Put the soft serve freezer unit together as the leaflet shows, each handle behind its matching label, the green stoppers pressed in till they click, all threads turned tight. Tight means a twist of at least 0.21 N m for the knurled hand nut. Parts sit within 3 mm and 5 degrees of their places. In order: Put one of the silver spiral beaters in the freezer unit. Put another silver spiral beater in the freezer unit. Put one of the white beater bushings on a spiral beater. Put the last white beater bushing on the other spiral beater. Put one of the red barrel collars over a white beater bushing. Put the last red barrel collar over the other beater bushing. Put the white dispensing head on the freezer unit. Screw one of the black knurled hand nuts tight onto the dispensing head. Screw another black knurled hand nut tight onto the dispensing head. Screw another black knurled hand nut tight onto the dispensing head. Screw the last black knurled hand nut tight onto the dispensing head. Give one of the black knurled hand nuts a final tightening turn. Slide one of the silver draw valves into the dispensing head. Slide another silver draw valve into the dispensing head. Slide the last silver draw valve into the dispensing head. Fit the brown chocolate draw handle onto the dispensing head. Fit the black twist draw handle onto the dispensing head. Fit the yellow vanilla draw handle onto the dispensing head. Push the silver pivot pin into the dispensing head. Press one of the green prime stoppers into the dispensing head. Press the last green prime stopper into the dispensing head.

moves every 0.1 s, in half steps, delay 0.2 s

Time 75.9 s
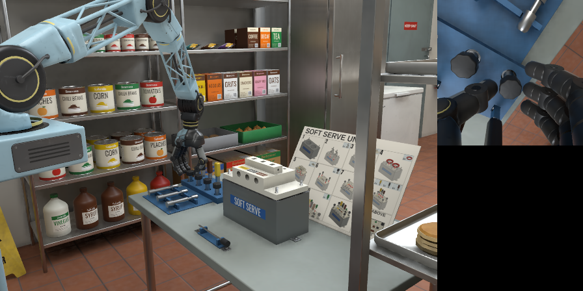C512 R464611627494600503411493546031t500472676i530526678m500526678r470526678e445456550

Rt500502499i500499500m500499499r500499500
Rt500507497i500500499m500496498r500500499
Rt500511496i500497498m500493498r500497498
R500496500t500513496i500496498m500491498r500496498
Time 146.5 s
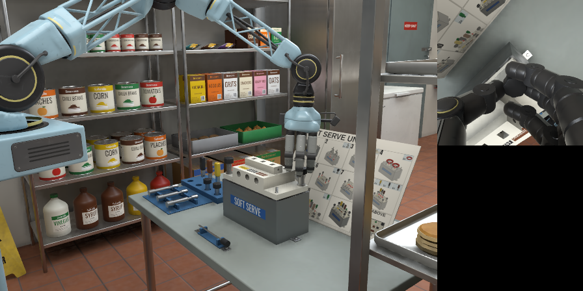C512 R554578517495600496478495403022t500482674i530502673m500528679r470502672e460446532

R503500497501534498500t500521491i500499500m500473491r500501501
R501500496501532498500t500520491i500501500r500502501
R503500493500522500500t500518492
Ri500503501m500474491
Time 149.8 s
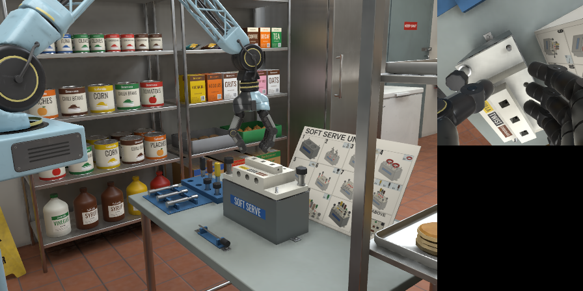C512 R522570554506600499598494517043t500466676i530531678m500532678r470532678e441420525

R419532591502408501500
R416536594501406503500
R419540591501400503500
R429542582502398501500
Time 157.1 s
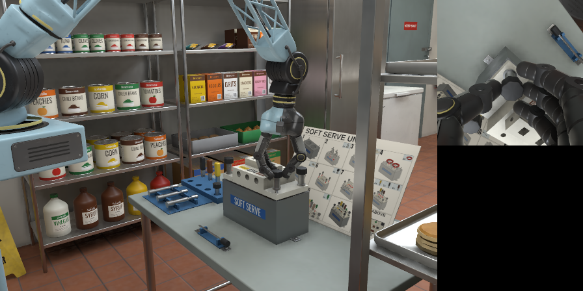C512 R536575502492600501404492527026t500477675i530516676m500526679r470516676e477420458

R494504498507544494500t500516495m500481494
R496500499503584497500t500514495i500497499r500497499
R497500501500608500500t500512496i500499500m500483495r500499500
R497500501500612500500t500509497i500501500m500484495r500501500e471482564
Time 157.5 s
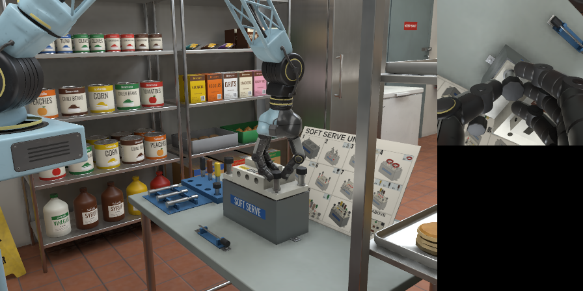C512 R535576502497600506411494546025t500478675i530513676m500527679r470513675e475418457

R499498502500612500500t500507498i500503501m500485496r500503501
R497498501500610500500t500505499m500486496
R499498504500610500500i500503501m500486496r500503501
R499498504500608500500m500487496
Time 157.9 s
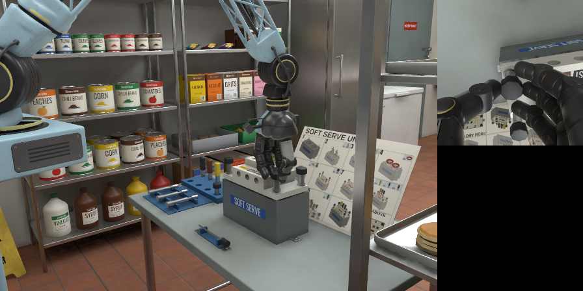C512 R535576502501600506471494595025t500476676i530514676m500525679r470514676e470415469

R500498504500606500500m500488496
R500500504500606500500
R500500504498606499500
R500500504498606499500
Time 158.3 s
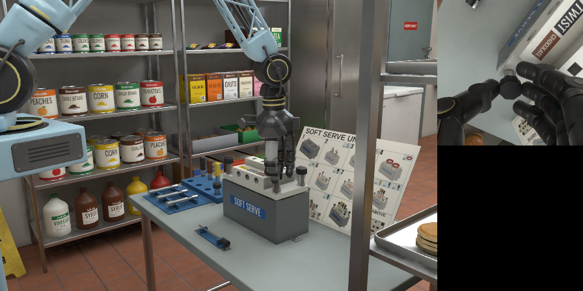C512 R535576502505600504545494589026t500475677i530516676m500524679r470516676e465413482

R500500504500606500500t500509497
R502498505500606500500
R502498505500606500500e474524582
R502500505498604499500
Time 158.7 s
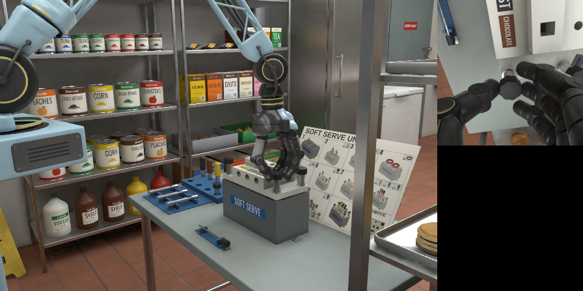C512 R535576502506600499594495533026t500475677i530516676m500524679r470516676e460415496

R503500503498604499500t500511496
R503500503500602500500
R503498503500602500500
R503498503500600500500t500511496i500499500m500488496r500499500
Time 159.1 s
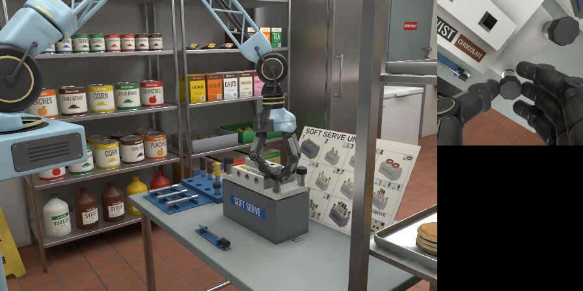C512 R535576502504600495592495460025t500475677i530516676m500524679r470516676e455420512

R503498503498602499500t500512496
R504498501500602500500m500487496
R504500501500602500500
R504498500499600502500t500510497e493542545
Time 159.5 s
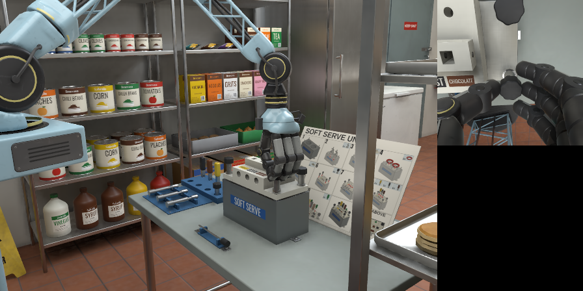C512 R535576502499600494542494410025t500476676i530516676m500524679r470515676e452427523

R503498499499600502500t500509497m500488496
R502500501500602500500m500487496
R501498498500602500500t500508497i500501500m500488496r500501500
R501498498500602500500t500507498e497534531
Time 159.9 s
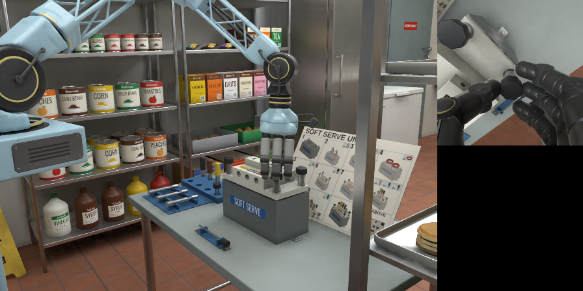C512 R535576502495600496472495404026t500476676i530515676m500525679r470515676e451435531

R501500498499592502500t500505498m500492497
R500498500500558500500t500501499i500499500m500498499r500499500
R500494500500512500500t500499500i500499500m500501500r500499500
R498486499500458500500i500501500r500501500
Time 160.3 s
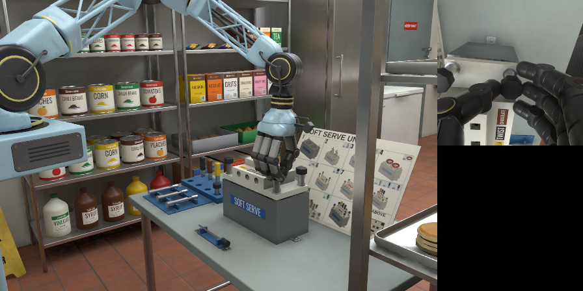C512 R535576502493600500418494443026t500476676i530516676m500525679r470516676e450441537

R498482499500418500500t500499500
R500486500500400500500t500499500i500502500m500501500r500502500e497464475
R500492500500398500500t500497500i500504500m500503500r500504500e499468474
R499498502500398500500t500495500i500508501m500504500r500509501e501468470
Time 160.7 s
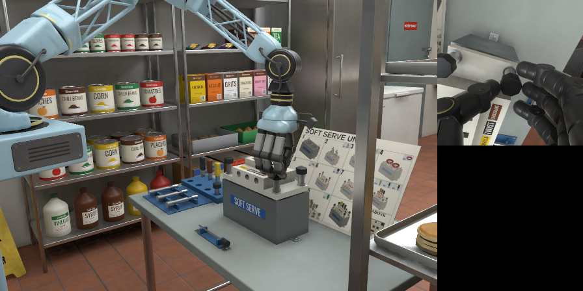C512 R535573502494600498442495419029t500474676i530517676m500526679r470516676e450438535

R498500499500398500500i500509501m500502499r500509501
R498498499500398500500t500498499m500499499r500507501
R500498500500400500500i500504501
R499498502500400500500
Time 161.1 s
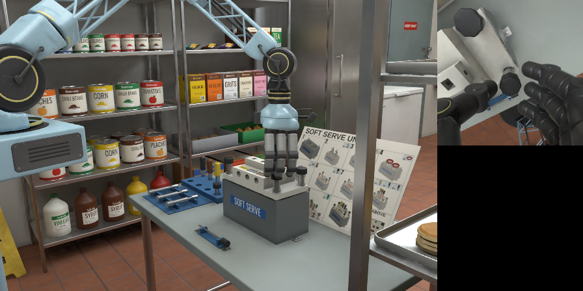C512 R535573502497600494512494401036t500470676i530524677m500529679r470524677e450431529

R500500500500398500500
R498500499501398498500
R498500499501398498500e510466446
R498498499500400500500
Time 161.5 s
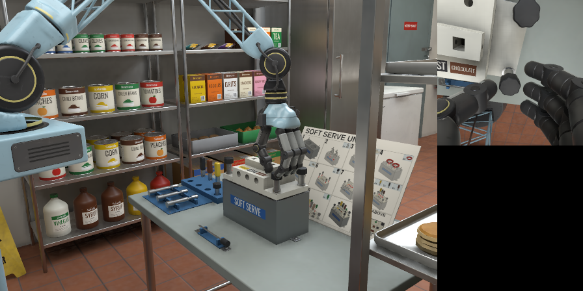C512 R535573502502600493575494434035t500470675i530527678m500528678r470527678e452424520

R498498499500400500500
R501498498500400500500
R501498496502398501500
R500500500502396501500
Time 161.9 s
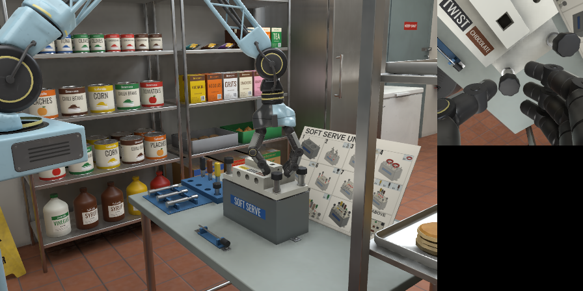C512 R535573502506600496600494500035t500470675i530527678m500528678r470527678e454417508

R501500498500396500500
R499500497500394500500
R498500499500394500500
R501498498502394501500
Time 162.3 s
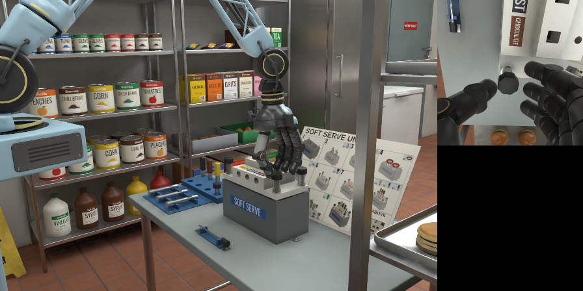C512 R535573502507600501574495567035t500470675i530527678m500528678r470527678e459413493

R501498498502394501500e525500435
R501500498500394500500
R500502500500396500500
R503500499500394500500
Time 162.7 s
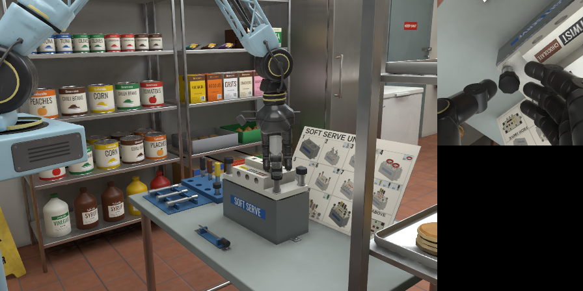C512 R535573502504600505507495600035t500470675i530527678m500528678r470527678e464412479

R503498497499392502500
R502500501500390500500
R499502502502390501500
R500502500502390501500
